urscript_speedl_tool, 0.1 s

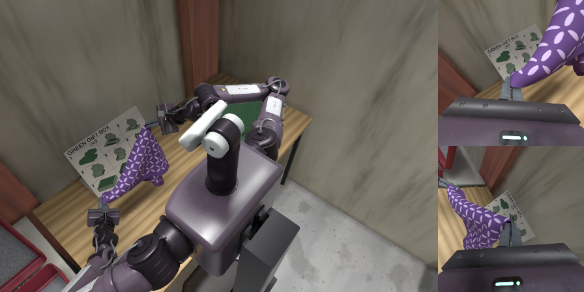R -258 801 767, -82 53 20, -22 -63 75, 2. L -455 1031 564, -36 27 89, 88 40 24, 2. Base. Camera 2073, 1 77 64, 100 -1 0

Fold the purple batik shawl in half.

speedl(in_tool([-0.013, 0.003, 0.003, 0.00, 0.00, 0.00]), a=5) # right
rq_move(247) # right
speedl(in_tool([0.083, -0.155, -0.099, -0.01, -0.23, 0.44]), a=5) # left
rq_move(254) # left
set_base([0.000, 0.000, 0.00])
